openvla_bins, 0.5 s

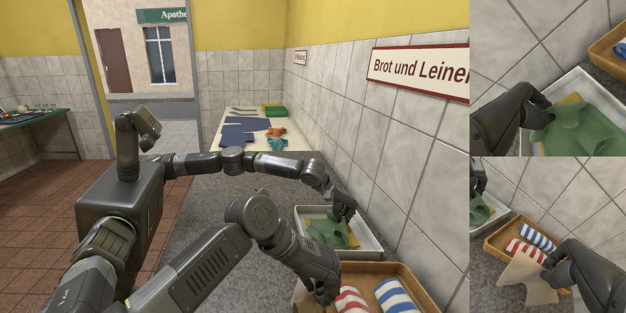R 163 257 459, 17 90 39, 98 -13 -13, 0, tips 16 36 124, 21 51 126, 5 50 125, -13 47 122, -27 49 109. L 379 226 807, 11 91 41, -99 8 8, 0, tips 15 -38 125, 22 -52 126, 4 -52 126, -13 -47 122, -27 -49 109. Base. Camera 604, -3 -91 -41

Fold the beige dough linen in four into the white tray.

128 128 128 128 128 128 0 128 128 128 128 128 128 128 128 128 128 128 128 128 128 128 93 84 107 127 125 133 1 128 128 128 128 128 128 128 128 128 128 128 128 128 128 128 128 128 128
